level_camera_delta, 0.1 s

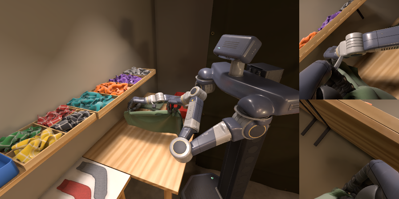R -183 568 970, -70 71 -2, -71 -70 -2, 0, tips 18 38 124, 22 54 127, 3 50 127, -13 47 122, -27 49 109. L 118 514 840, -22 95 21, 69 30 -66, 4, tips 18 -34 125, 21 -54 127, 2 -52 126, -12 -47 122, -27 -49 109. Base. Camera 801, -3 46 89, 100 6 0

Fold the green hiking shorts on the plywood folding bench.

R497504495500501498500t503542475i495469484m502485491r500500500l500500500 L497505495500499500496t504454474i496531484m504515491r500500500l500500500 B500500500
